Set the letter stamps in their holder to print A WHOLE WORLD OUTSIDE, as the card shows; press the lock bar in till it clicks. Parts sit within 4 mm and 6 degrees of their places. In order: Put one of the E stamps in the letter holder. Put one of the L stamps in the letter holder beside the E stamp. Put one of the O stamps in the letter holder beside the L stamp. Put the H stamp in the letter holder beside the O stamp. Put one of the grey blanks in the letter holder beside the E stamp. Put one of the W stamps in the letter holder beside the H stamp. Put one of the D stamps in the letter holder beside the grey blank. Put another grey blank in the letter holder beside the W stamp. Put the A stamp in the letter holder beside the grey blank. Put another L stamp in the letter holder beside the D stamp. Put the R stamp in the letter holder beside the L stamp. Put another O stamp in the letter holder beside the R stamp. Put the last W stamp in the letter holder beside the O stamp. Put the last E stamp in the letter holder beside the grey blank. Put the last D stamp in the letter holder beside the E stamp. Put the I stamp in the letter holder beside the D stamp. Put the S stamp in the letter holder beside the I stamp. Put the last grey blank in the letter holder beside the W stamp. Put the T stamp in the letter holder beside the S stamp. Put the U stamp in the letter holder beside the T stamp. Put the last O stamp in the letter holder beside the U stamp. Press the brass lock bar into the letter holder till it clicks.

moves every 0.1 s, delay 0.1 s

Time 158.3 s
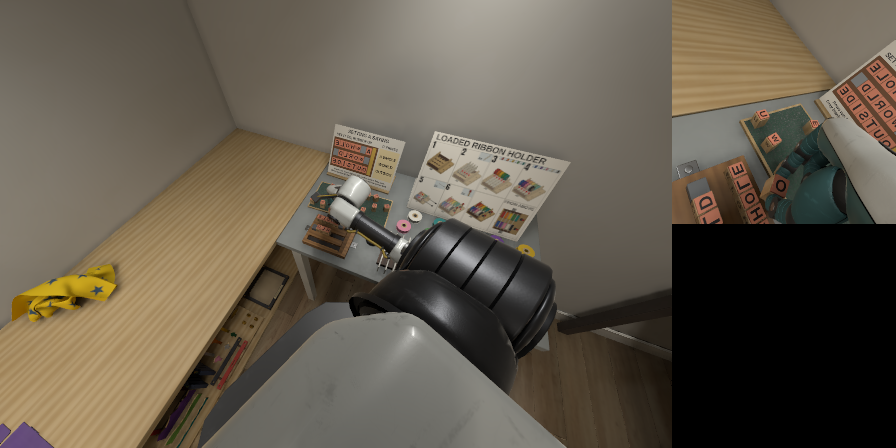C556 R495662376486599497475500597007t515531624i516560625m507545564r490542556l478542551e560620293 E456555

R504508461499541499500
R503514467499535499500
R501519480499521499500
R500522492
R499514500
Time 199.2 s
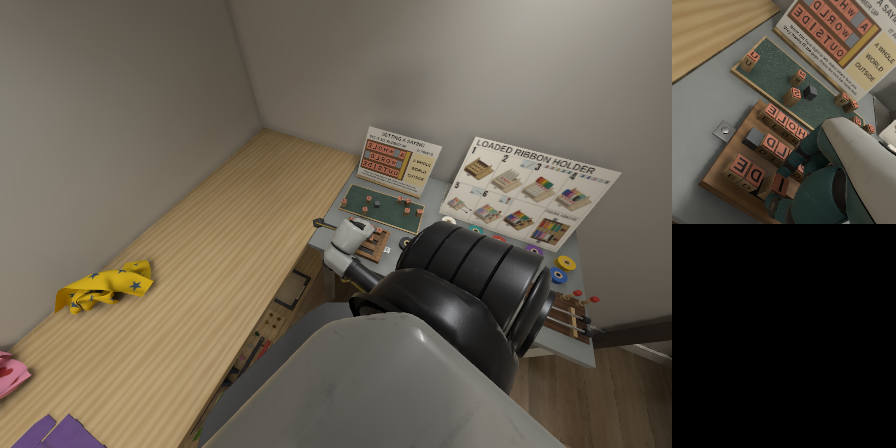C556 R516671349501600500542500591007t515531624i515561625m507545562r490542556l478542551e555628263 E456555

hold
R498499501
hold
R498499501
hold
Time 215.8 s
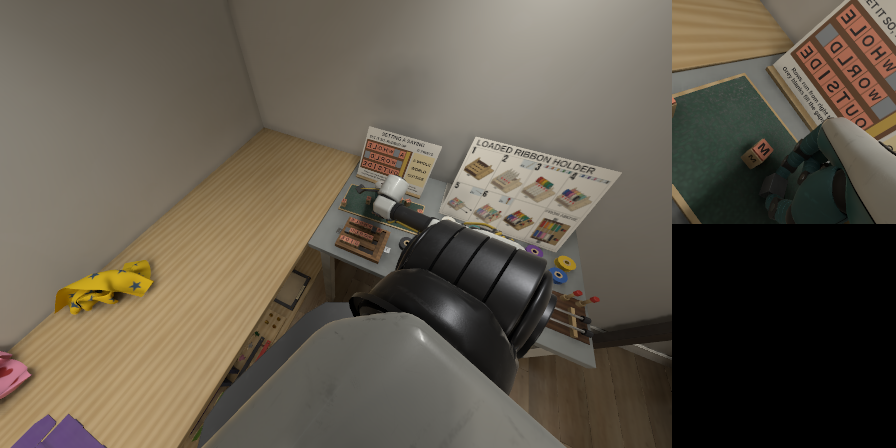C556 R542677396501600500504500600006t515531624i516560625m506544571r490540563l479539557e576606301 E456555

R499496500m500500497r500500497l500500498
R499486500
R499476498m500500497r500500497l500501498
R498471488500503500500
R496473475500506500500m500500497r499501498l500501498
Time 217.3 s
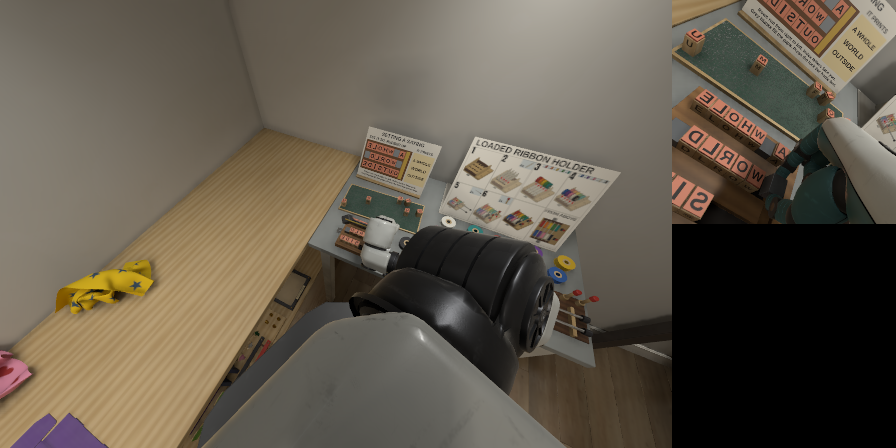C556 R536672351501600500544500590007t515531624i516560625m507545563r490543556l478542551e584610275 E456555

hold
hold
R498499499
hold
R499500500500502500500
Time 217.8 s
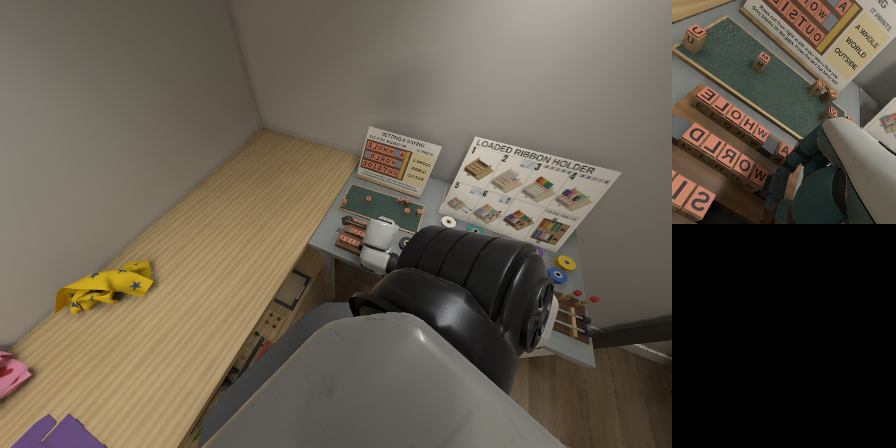C556 R536672351500600500544500590007t515531624i516560625m507545563r490543556l478542551e583611273 E456555

R500501500501504502500
R500501500501505502500
R499501500
R498501500
R499503500
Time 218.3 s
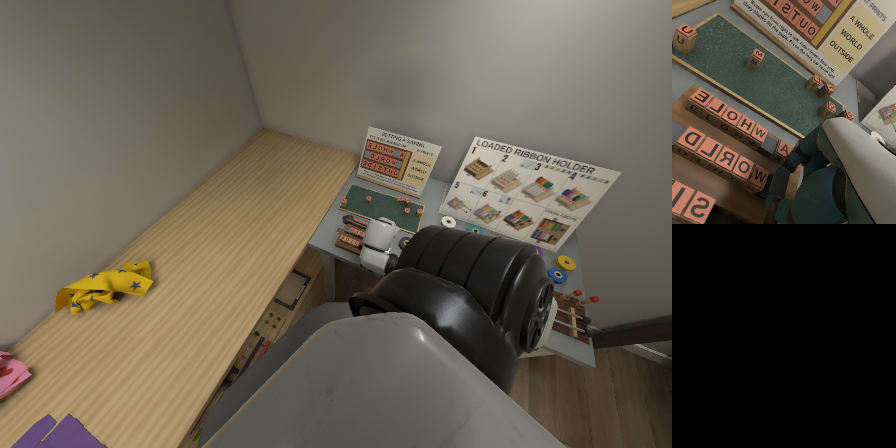C556 R536673351499600501548500588007t515531624i516560625m507545563r490543556l478542551e582612273 E456555

R498504500t503517495
R497504500
R497502500
R496500501
hold
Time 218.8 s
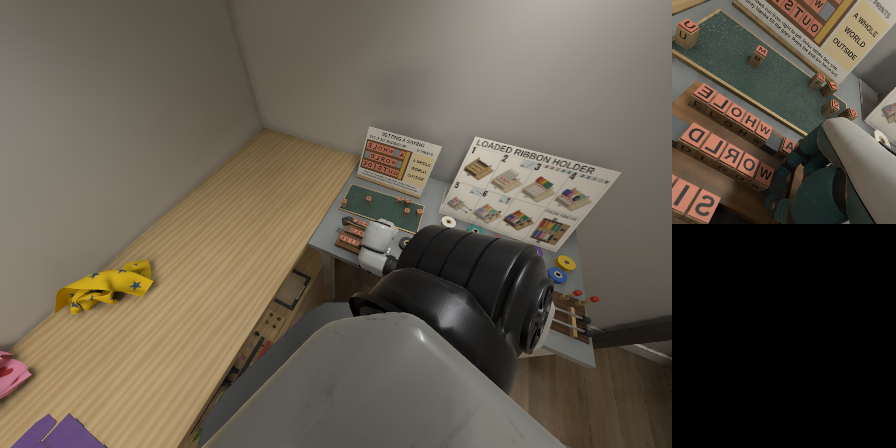C556 R536675351499600501548500588007t516531624i516560625m507545563r490543556l478542551e580613272 E456555

hold
hold
R498499501500499500500
R497499501500498500500
hold
hold
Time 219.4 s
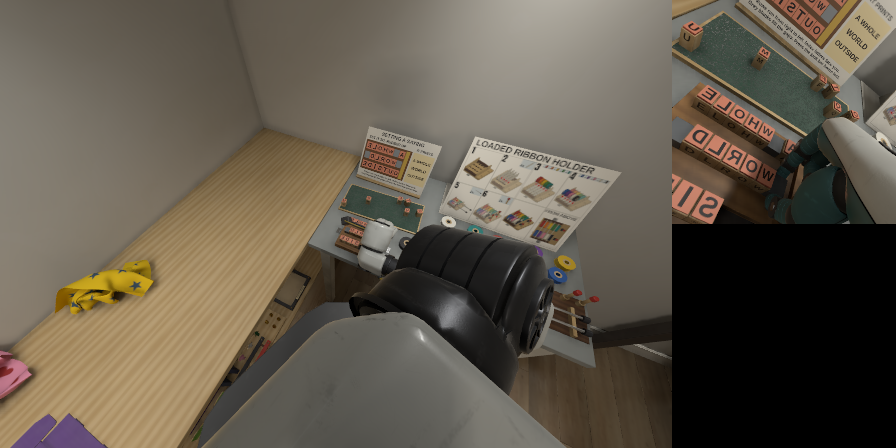C556 R535675352499600501547500588007t515531624i516560625m507545563r490543556l478542551e579614272 E456555

Rt502513496i501488496
Rt500504499i500496499
Rt500499500i500501500
Rt500497500i500503500
Rt500497500i500504500
hold
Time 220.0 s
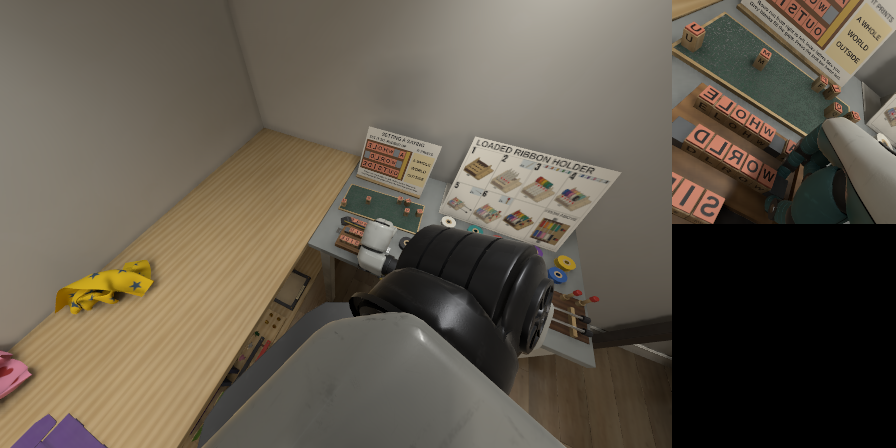C556 R535675352498600501547500588010t515529624i516562625m507545562r490543556l478542551e579614272 E456555

hold
Rt501500500
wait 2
R499497500
R498488500i501501500
R500479502500501499500i500502500m500499503r500498502l500499502
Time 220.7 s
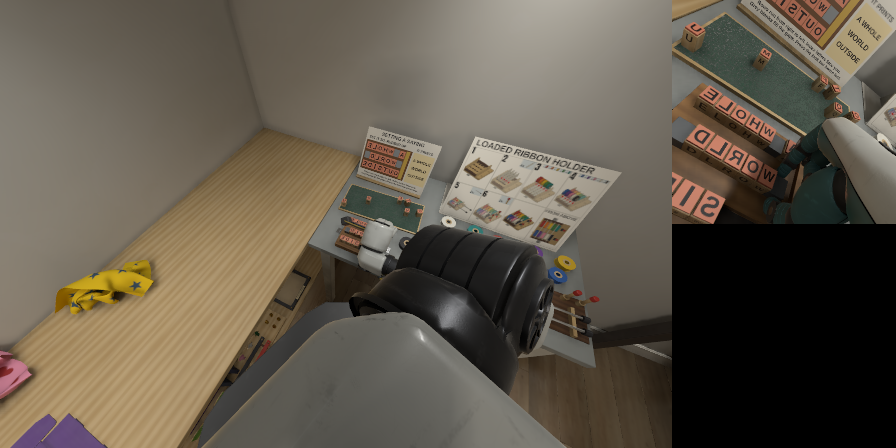C556 R535675352498600501547500588013t516527624i516564625m507545562r490543556l478542551e580614272 E456555

R510478514500507499500m500498507r500499504l500499503
R521482527500514500500i499501500m500499508r500498507l501497504
R530488537500519500500t499500500m500499507l501499505
R535493543500523499500m500500502r500500504
R537495546500525499500m500500502r500500502l500500503
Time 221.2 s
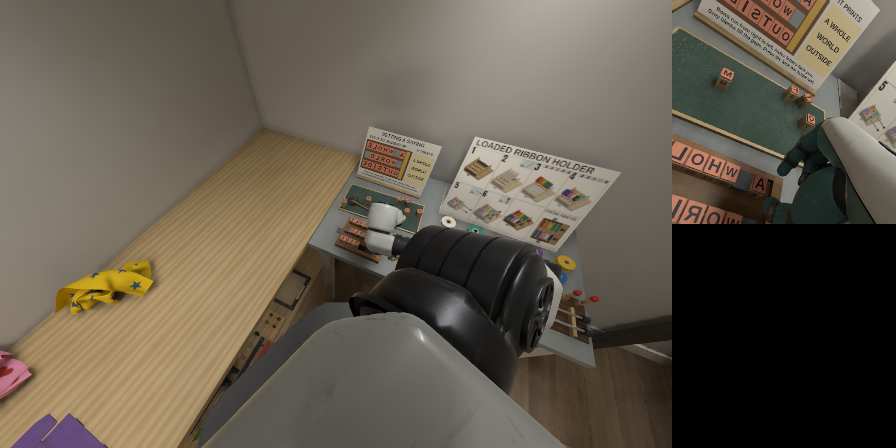C556 R543667362499600501562500579013t515527624i515567625m507543571r490541562l479539555e588601289 E456555

R537496545500525499500m500500502r500500502
R538498544500524499500l500500502
R537499544500524499500m499501502r500499501
R535501541500522499500r500499501
R529503534500518499500
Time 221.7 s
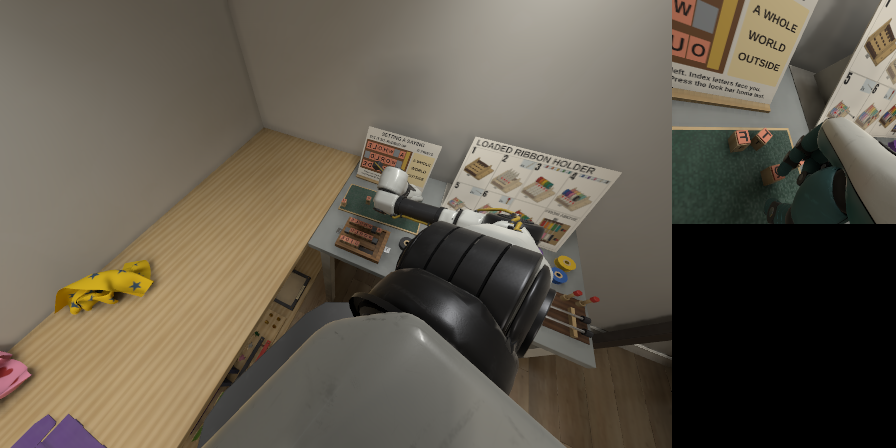C556 R564666386500600501590500543013t515527624i515567625m507543573r490541565l478539559e581598306 E456555

R519507523500513499500
R509510512500507500500
R503507503
hold
R499499499501500499500
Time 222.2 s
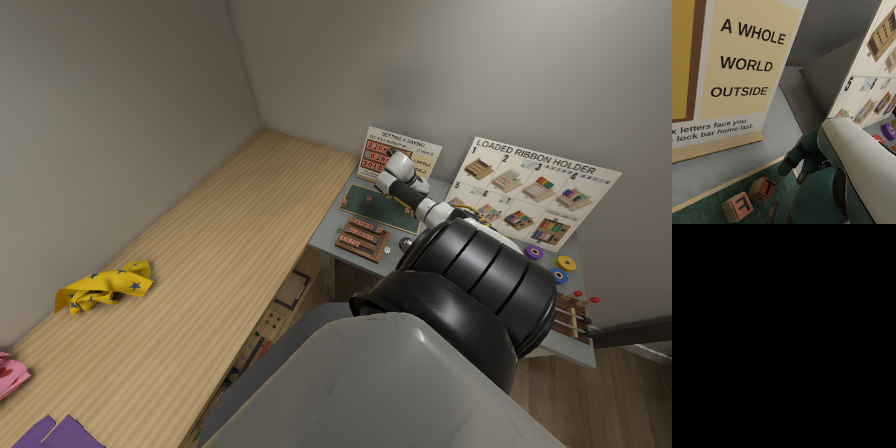C556 R574670396499600500597501524013t515527624i515567625m506544574r490540566l478539559e568604312 E456555

R499499499
hold
hold
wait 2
R499498498
hold
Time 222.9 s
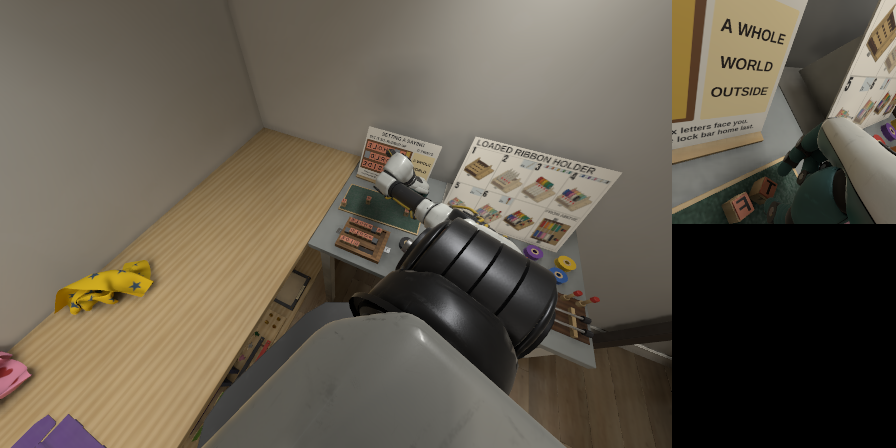C556 R574670397500600501597500524013t515527624i515567625m506544574r490540566l478539559e567605312 E456555

hold
hold
R499504499
R499510499499500500500
R499512498
R499508499
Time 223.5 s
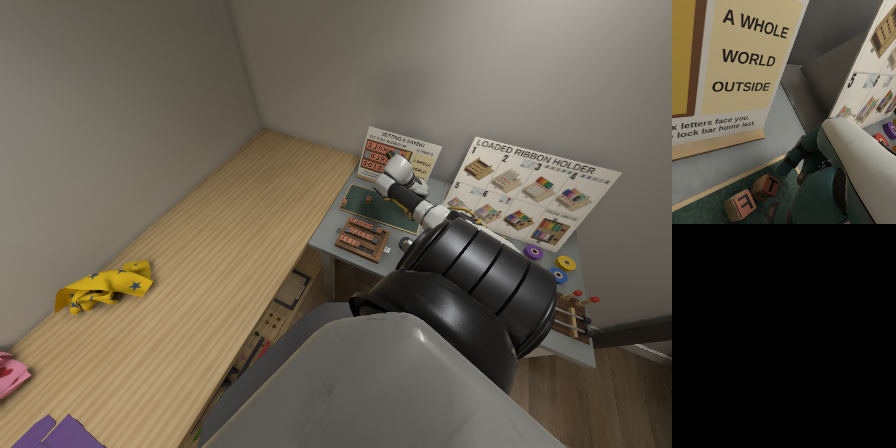C556 R573672396500600500597500523013t515527624i515567625m506544574r490540566l478539559e566606312 E456555

hold
hold
R500498499
hold
Rt500504500i500496500
hold
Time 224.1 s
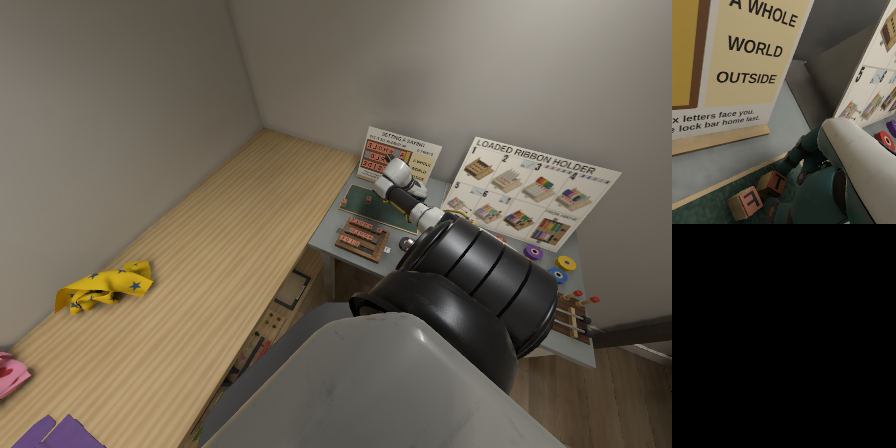C556 R574675396500600500597500524013t515527624i515567625m506544574r490540566l478539559e564608312 E456555

Rt500504500i500495500
Rt500504500i500495500
Rt501500500i500498500
Rt501506498i501493497m500500499r500500499l500500499
Rt501513496i502487495m500500497r500500497l501500497
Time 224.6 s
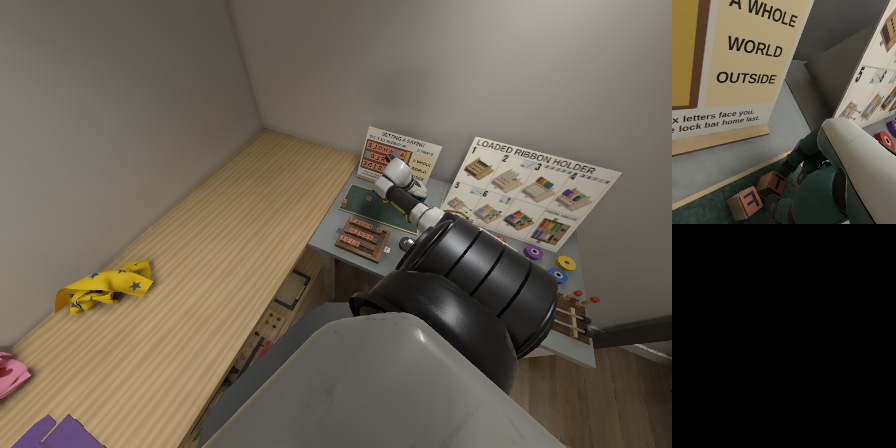C556 R574675396500600500597500524008t515530624i515563626m506544574r490540566l478539559e564608312 E456555

Rt501517494i502484494
Ri502486495m500500497r500500497
Ri503485495m500500497r500500497l501500498
R499497499m500500497l500500498
Rm500500497r500500497l500500498
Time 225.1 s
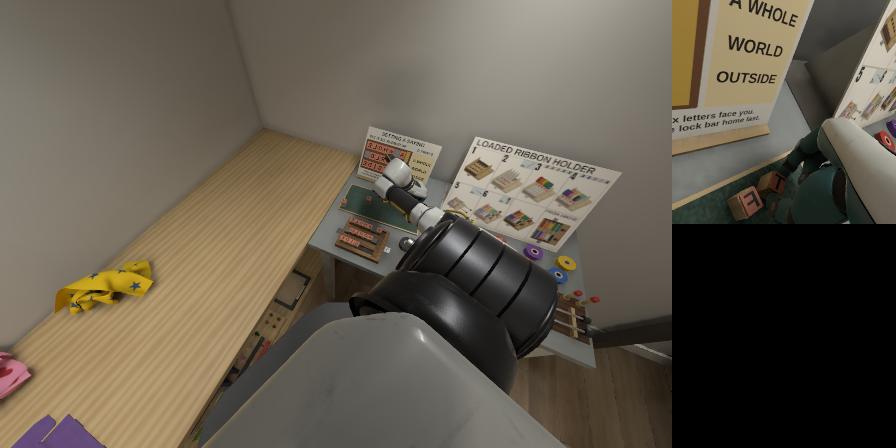C556 R574675396500600500597500524006t515532624i516561625m506544570r490540561l479539556e564608312 E456555

R500495500t502515496m500500497r500500497l500500498
R500486500
R499476498m500500497r500501498l500501498
R494472493500497500500
R487473486500493500500t502515495m500500497
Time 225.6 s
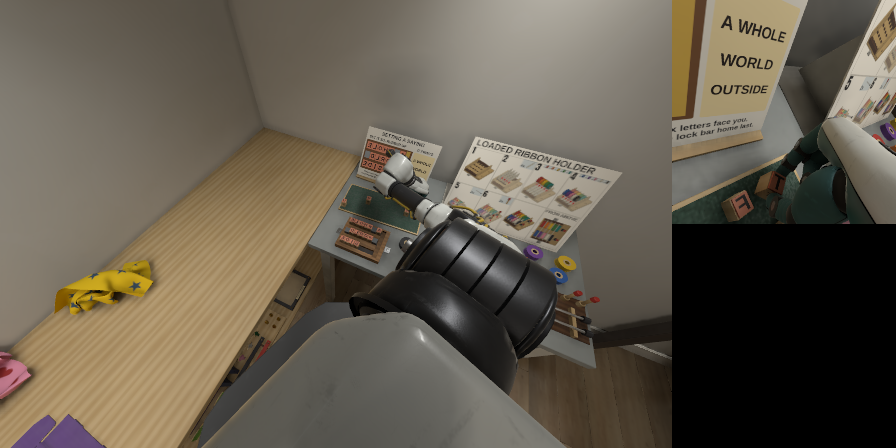C556 R573669396500600500597500524006t515532624i517561625m506544566r491540558l479540553e567605312 E456555

R474481473500487500500r499501499l500501499
R463490461500482500500
R456496454499479500500
R453497452499477501500m500501499r500502499l500501499
R452499450499476501500
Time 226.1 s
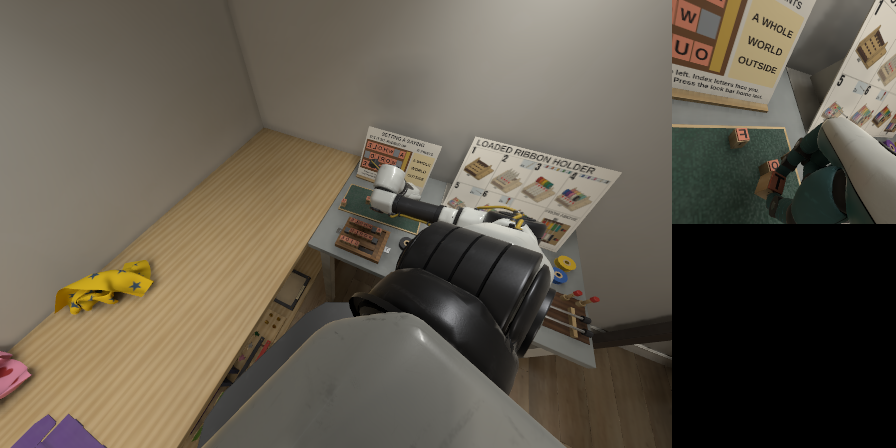C556 R556662379501600501586499551006t515532624i517561625m506544563r490541557l478541551e583595305 E456555

R453500451499476500500
R452501451499477500500
R452502452499477500500
R455506455500478500500
R458510459500480500500
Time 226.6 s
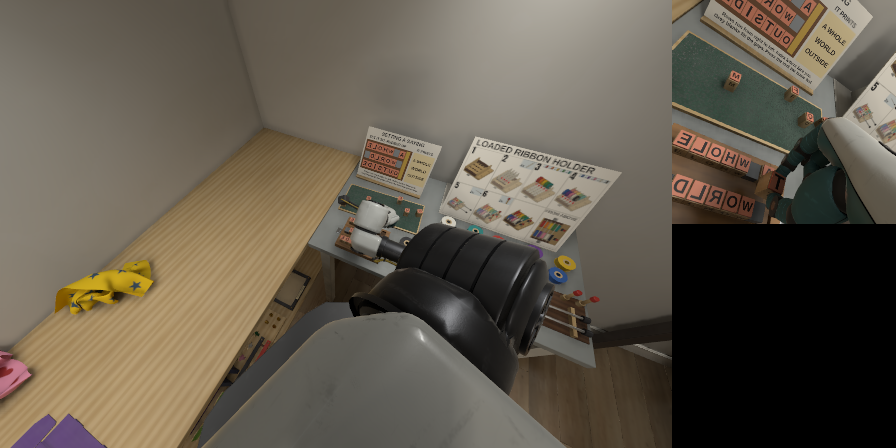C556 R532663353501600500557500582006t515532624i517561625m506545562r490543556l478542551e579612282 E456555

R473516474500487501500t503515495
R489521490
R498517499
R500507502500500500500
R499500501
